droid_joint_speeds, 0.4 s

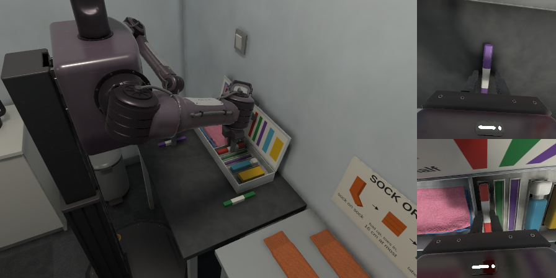R joints 72 -6 -101 49 -71 -8 146, 500 51 43, 0 -1 -100, -1 -100 1, 16. L joints 65 59 -111 119 -57 -31 143, 286 224 21, 0 0 -100, 0 -100 0, 37. Torso joints 798. Base. Camera 7 -695 847, 34 68 -65, 90 -43 3

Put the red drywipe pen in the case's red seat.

[0.06, 0.07, 0.07, 0.17, -0.09, -0.03, 0.08, 0.91, 0.00, 0.01, 0.00, 0.01, 0.00, -0.01, 0.00, 0.66, 0.000, 0.000, 0.000, 0.000]
